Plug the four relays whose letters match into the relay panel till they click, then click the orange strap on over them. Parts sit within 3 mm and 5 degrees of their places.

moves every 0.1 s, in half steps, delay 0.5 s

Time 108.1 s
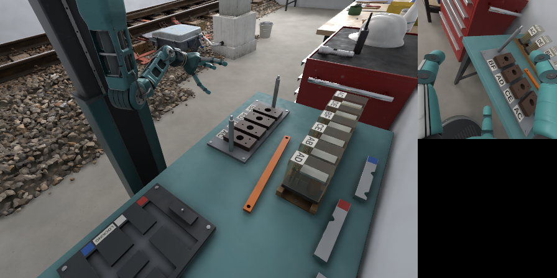C542 R501604477585553504506497400148t500416653i573542653m427542653e433579395

hold
R502492500t500506500i495497500m505497500
R508478497t500512500i490494500m510494500
R525466490i490494500m510494500
R546460479t500509500i491495500m509495500
R568460470502500502500t500506500i491495500m509495500
R584464464503500506500t500505500i491495500m509495500
R594464462503502510500t500505500i491495500m509495500
R596464462505502509500t500507500i491495500m509495500
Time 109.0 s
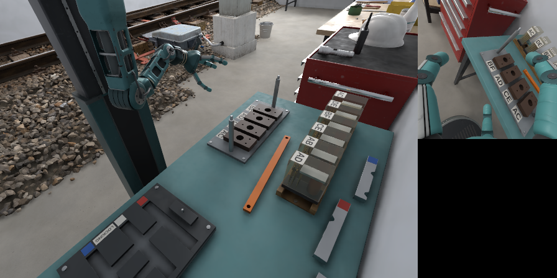C542 R502601477585553504506497400135t500424653i566538653m434538653e433579395

R596464462506500511500t500508500i491495500m509495500
R594464462506500513500t500508500i497498500m503498500
R594462462506502511500t500508500i496498500m504498500
R593464460506502511500t500504500i500500499m500500499
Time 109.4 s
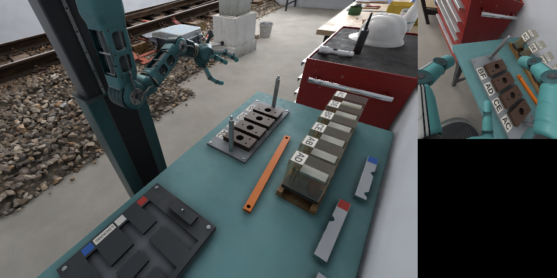C542 R514595471584554505506499400116t500432653i556533653m444533653e432579398

R589464461505500509500t500508500i483490498m517490498
R586466463503500506500t500498500i499499500m501499500
R574472469t500502499
R561480475
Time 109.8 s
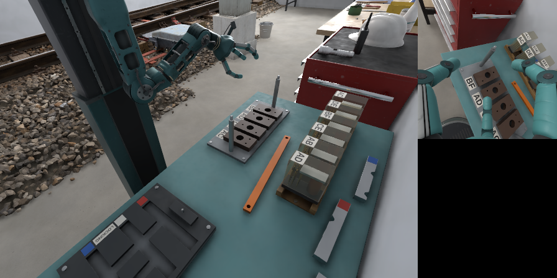C542 R536586463578562507506504400095t500442653i547527653m453527653e440579407

R542486482
R529492488t500501500
R515496494
hold
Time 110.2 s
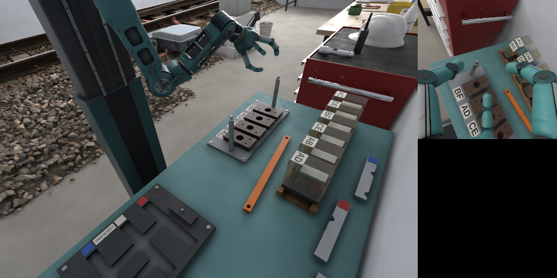C542 R554580455575565508505507400080t500446653i539523652m460523652e456577412

hold
hold
B500500498
B500500494
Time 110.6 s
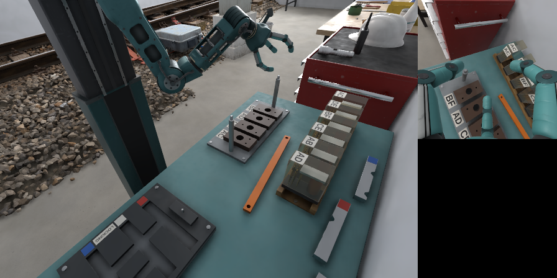C542 R562577451575566508505507400087t500448652i545526653m455526653e465574413

B500500487
B500500479
R500500498 B500500472
B500500466
B500500461
R502498498 B500500454
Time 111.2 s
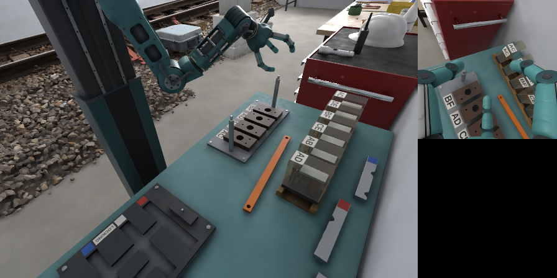C542 R562577451575565508505507400087t500448652i545526653m455526653e465574413

B500500448
B500500442
B500500438
R499500498 B500500433
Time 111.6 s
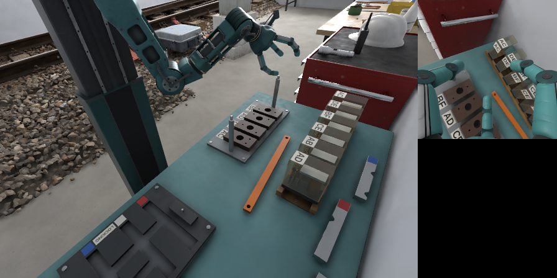C542 R564577440576565502497507400087t500448652i545526653m455526653e465574409

B500500429
R499500498501502502500 B500500424
B500500421
B500500417
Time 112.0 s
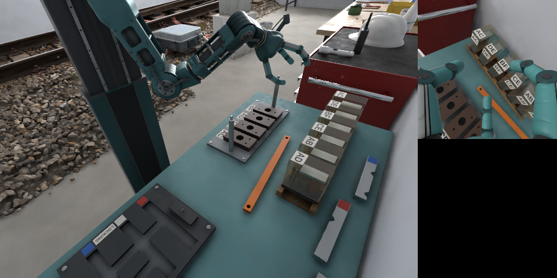C542 R566577419575565491483507402087t500448652i545526653m455526653e463574403

B500500415
B500500413
B500500411
B500500410
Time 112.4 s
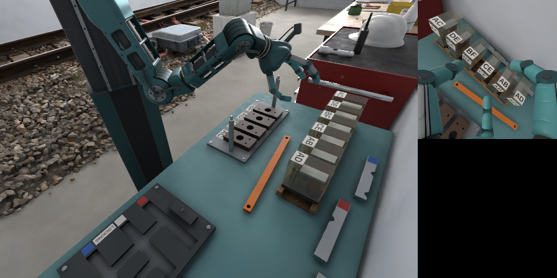C542 R564577390572566477463507407087t500448652i545526653m455526653e460574395

B500500408
B500500409
B500500410
B500500410
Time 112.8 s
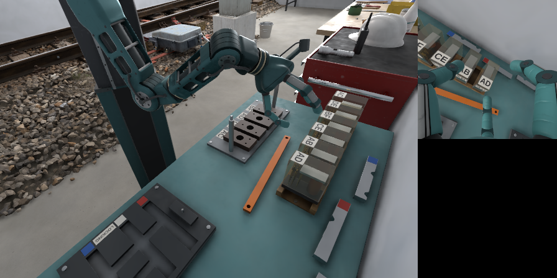C542 R553577356564566460442507419087t500448652i545526653m455526653e453574386

B500500412
B500500413
B500500416
B500500419
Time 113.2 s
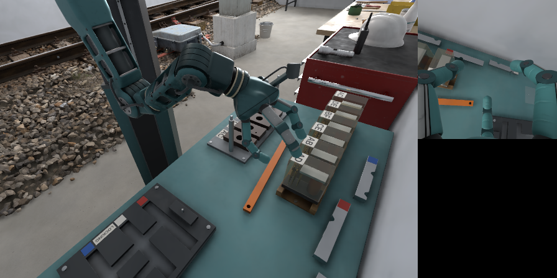C542 R533577325551566445423507436087t500448652i545526653m455526653e445574379

B500500424
B500500427
B500500430
B500500436
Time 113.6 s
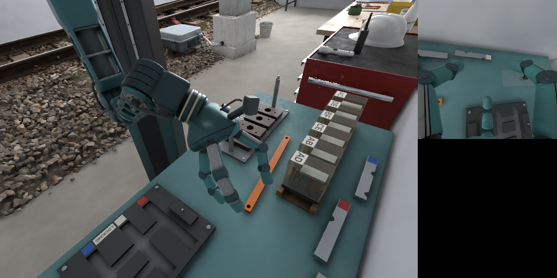C542 R507577300536566434410507457087t500448652i545526653m455526653e434574374

B500500441
R502500502 B500500447
B500500452
B500500459
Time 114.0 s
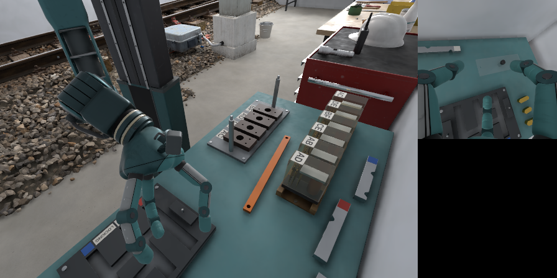C542 R479577284521566428403507478087t500448652i545526653m455526653e425574373

B500500464
B500500471
B500500477
R502500500 B500500485
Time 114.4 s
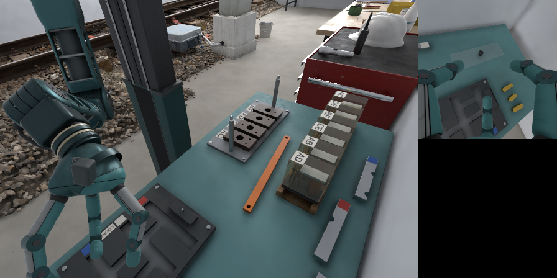C542 R455577276508566425400507495087t500448652i545526653m455526653e417574373

B500500491
R502500499498498501500 B499500499
B495500508
R501500502500500500500 B488500520
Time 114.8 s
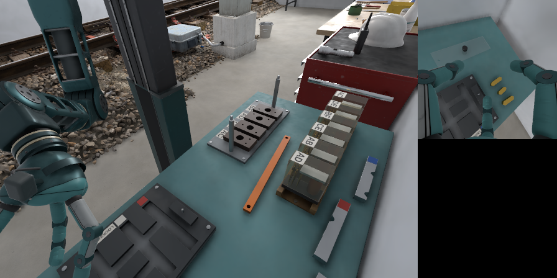C542 R440577273500566425400507506087t500448652i545526653m455526653e412574373

B480499531
R507498504500500500500 B473499542
B467498550
B462498558
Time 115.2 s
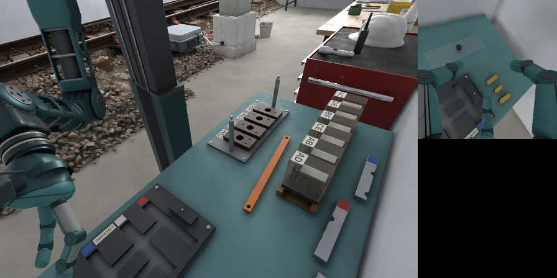C542 R436577273498566425401507509087t500448652i545526653m455526653e411574374

R503498504 B457497566
B452497573
B449496578
R502498504 B447496581
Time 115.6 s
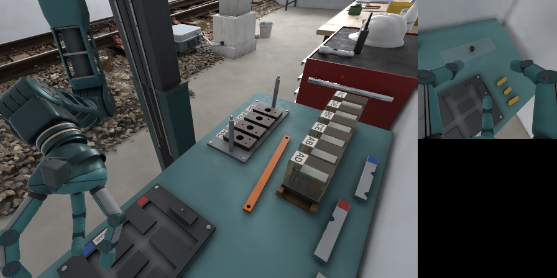C542 R452577279504566425400507501087t500448652i545526653m455526653e419574378

B445496584
B445496583
B444495585
B446496583
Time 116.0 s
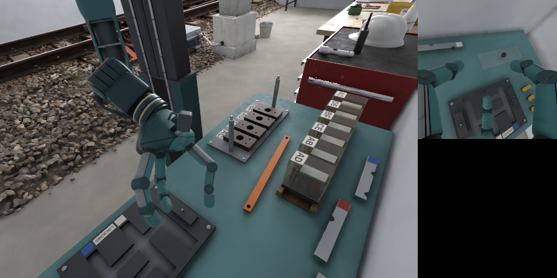C542 R488577300518566427402507482087t500448652i545526653m455526653e438574391

B448496578
B452496573
B456497568
B460497559
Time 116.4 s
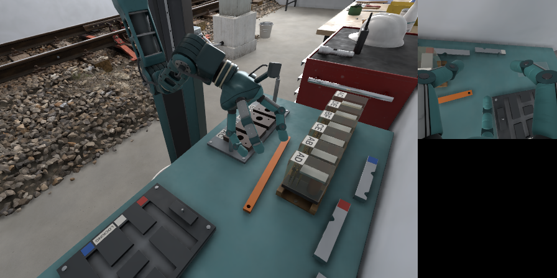C542 R529577337535566433409507460087t500448652i545526653m455526653e458574413

B465498552
R498500496 B471498544
R498500496 B479499532
B485499522
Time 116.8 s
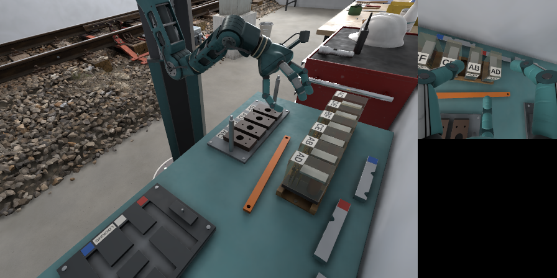C542 R558577381549566443420507440087t500448652i545526653m455526653e472574438

R498502493 B493499511
R499502492
hold
hold
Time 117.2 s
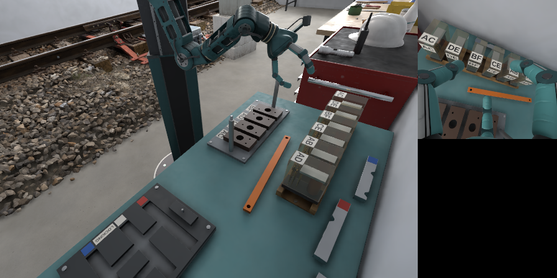C542 R572577413557566451431507428087t500448652i545526653m455526653e477574457

hold
hold
hold
hold
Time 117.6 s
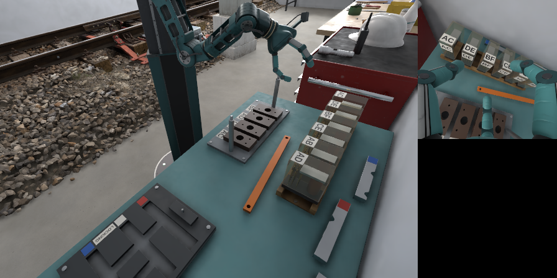C542 R574577422559566453434507426087t500448652i545526653m455526653e478574462

R498500499
hold
hold
R509498489
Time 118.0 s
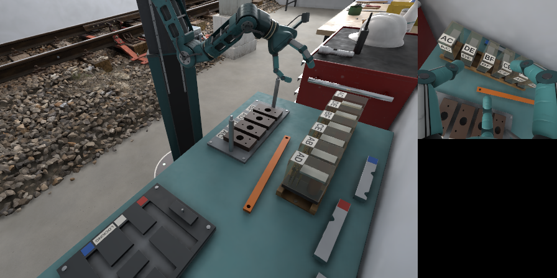C542 R574577421559566454434507425087t500448652i545526653m455526653e478574462

R519498475
R534496453501498498500
R543496437502496497500
R549494429505496496500
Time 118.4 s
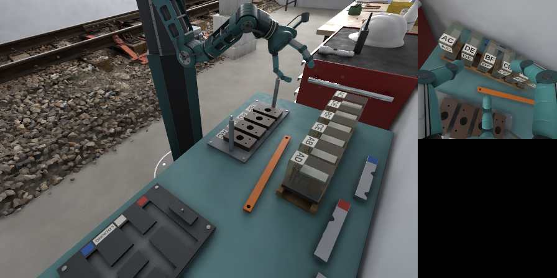C542 R574577421559566454434507425087t500448652i545526653m455526653e478574462

R548496431505494496500
R544496440
R535496451501498498500
R523496467
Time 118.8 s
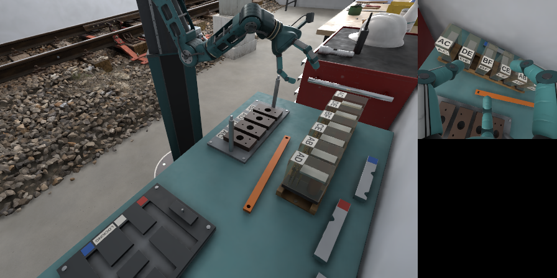C542 R578577417560566454434508425087t500448652i545526653m455526653e482572459

R513498480
R507498490
hold
R500500500
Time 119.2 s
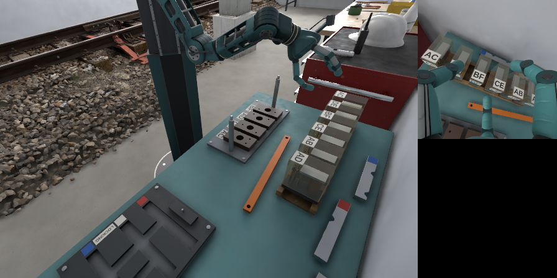C542 R587576402563566458437511423087t500448652i545526653m455526653e490565449

hold
hold
hold
R500504500
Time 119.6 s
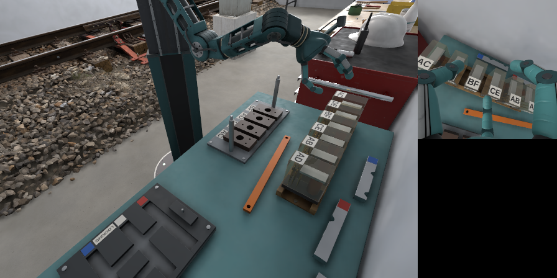C542 R591575397563566458437511423087t500448652i545526653m455526653e494562445

R500514500e500516500
R500532500e500534500
R500548500e497548500
R500556500e496550502
R500554500e496548502
R500548500e497546500
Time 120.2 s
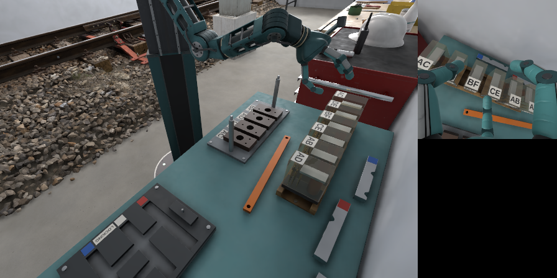C542 R591576397563566458437511423087t500448652i545526653m455526653e494562445

R500542500e498546499
R500546500e498548499
R500542500e500546500
R500534500e501544498
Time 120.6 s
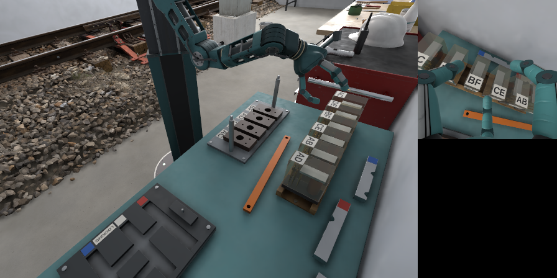C542 R591586397563566458437511423087t500448652i545526653m455526653e493570445

hold
hold
hold
hold
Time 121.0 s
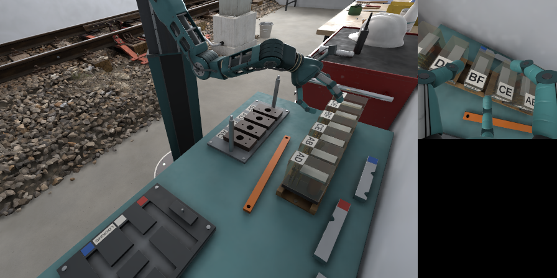C542 R591596397563566458437511423087t500448652i545526653m455526653e493580445

hold
R502512497
R508524493501500498500
R511536489
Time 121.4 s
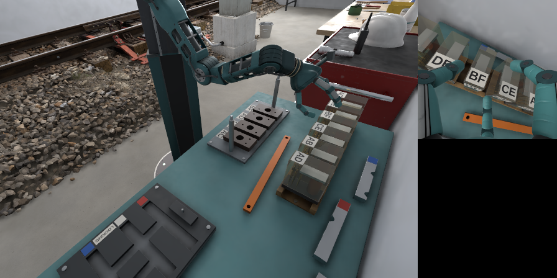C542 R591598397563565458437511423087t500448652i545526653m455526653e494585445

R517542485
R519548485
R518548486
R514542488
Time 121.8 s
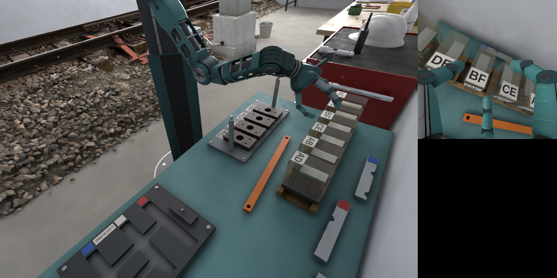C542 R591600397563566458437512423087t500448652i545526653m455526653e494585445

R513534490
R509526492
R505518496
hold
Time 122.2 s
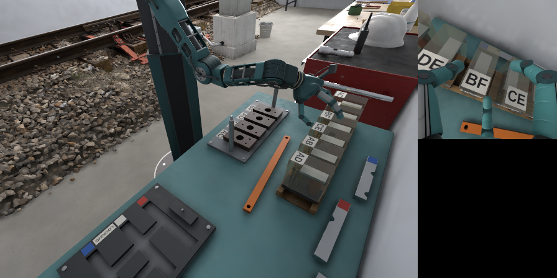C542 R595609394563565459437512423087t500448652i545526653m455526653e495584444

hold
hold
Rt500522500i481489500m519489500
Rt500519505i488493504m512493504
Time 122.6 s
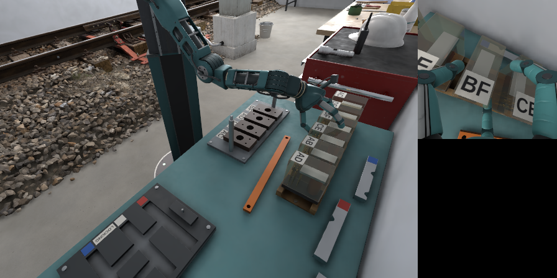C542 R597615392563565459437512423087t500448652i545526653m455526653e497582442

Rt500522502i484491501m516491501
R500502497t500522502i483490499m517490500
Rt500529497i480489496m521488497
Rt500530495i479488494
Ri476486492
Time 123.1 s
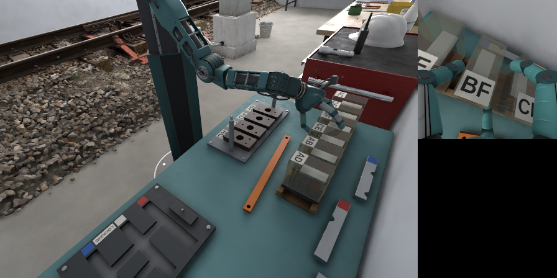C542 R597616392563565459437512423081t500451653i542524653m458525653e497582442

Ri477486491m519489496
hold
hold
hold
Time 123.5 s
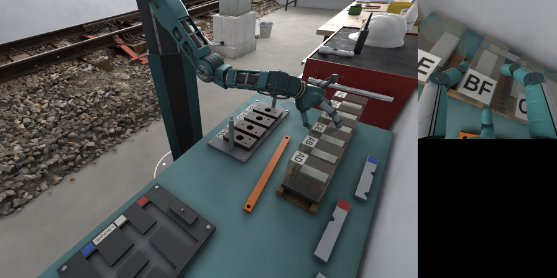C542 R598615393564565459438512423063t500458659i530517656m462522657e497582442

R494492501
R488478506
R473466522
R457460543
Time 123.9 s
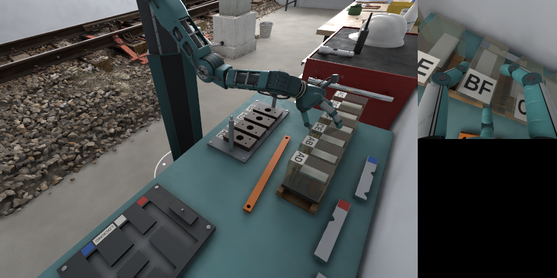C542 R598615393564565459438513423063t500458659i529517656m463522657e497582442

R436468567
R425476581
R422478589500498497500
R425480588
R431482590
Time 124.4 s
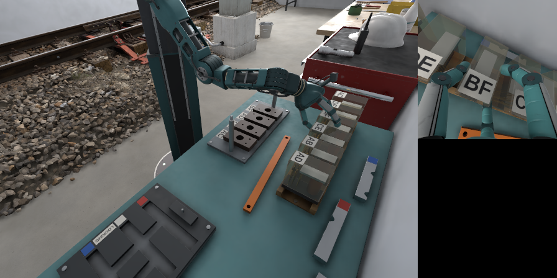C542 R596613394563566459437512423062t500458659i529517656m463521657e495584444

R433484594500498500500
R436482597
R436482597
R440482595
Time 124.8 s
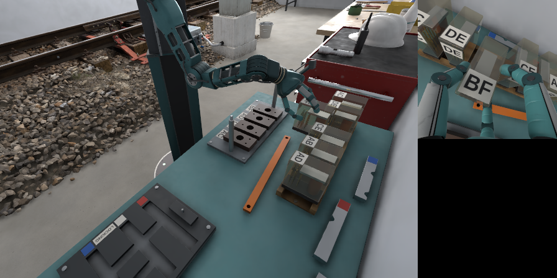C542 R582608409563566459437512423062t500458659i529517656m463521657e483594455

R445482589
R454486576
R464494560
R476504537
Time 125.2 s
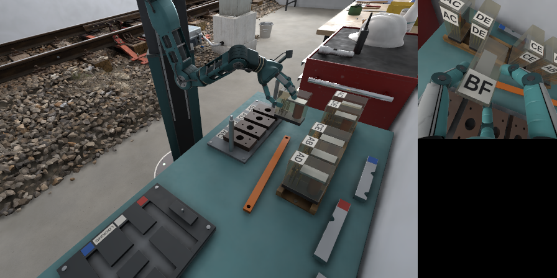C542 R568606428563566460438512422062t500458659i529517656m463521657e469600466

R487512520
R495508506
hold
hold
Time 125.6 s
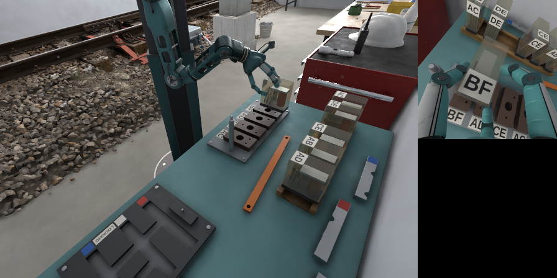C542 R557603446563566460438512422062t500458659i529517656m463521657e457603474

hold
R497496500500500497500
hold
R498500503498498499500
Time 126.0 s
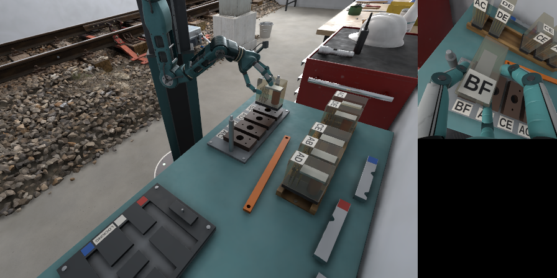C542 R554606452563566460438512422062t500458659i529517656m463521657e451603476

R499504504497496500500
R499512504
R498518503
R498520503
R498520503
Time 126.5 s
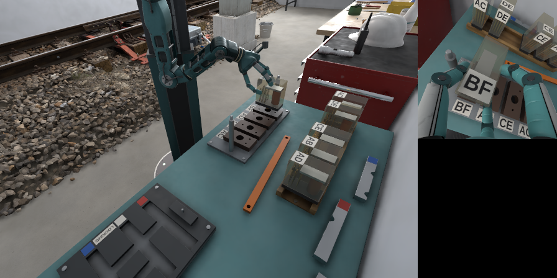C542 R554606451564566460438512422062t500458659i529517656m463521657e451603476

R499520502
R497522500
R497522500
R500532500
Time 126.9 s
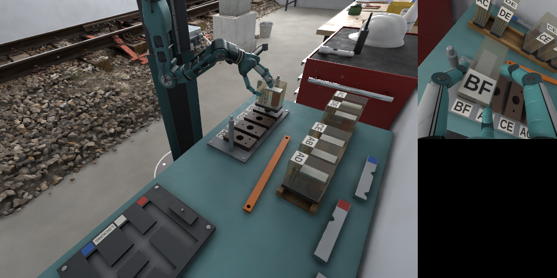C542 R555608452564566460440511421062t500458659i529517656m463521657e450603477

R500538500
R501542498
R503542500502498507500
hold
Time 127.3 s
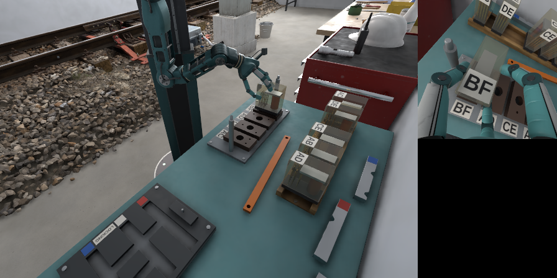C542 R555612452565565460440511421062t500458659i529517656m463521657e448603477

R503534500
R502522501
R502512501
R502504501
